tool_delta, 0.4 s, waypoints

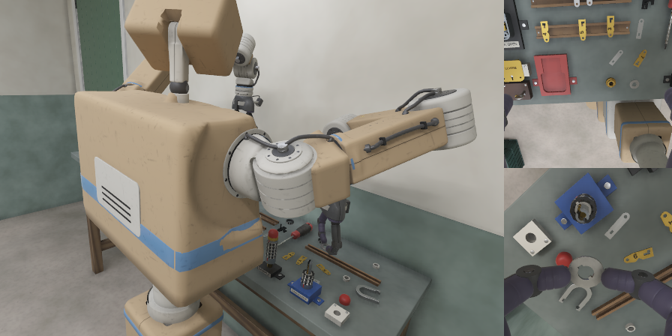R 223 429 680, 0 100 0, -10 0 99, 23, tips 0 -21 130, 0 18 130. L -20 242 1036, 0 100 0, 72 0 -70, 126, tips 0 75 146, 0 -74 147. Base. Camera 569, 2 32 95, 100 -7 0

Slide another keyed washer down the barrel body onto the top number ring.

R498500501500500500485t500503499i500495498 L502502500500500500500 B481512499
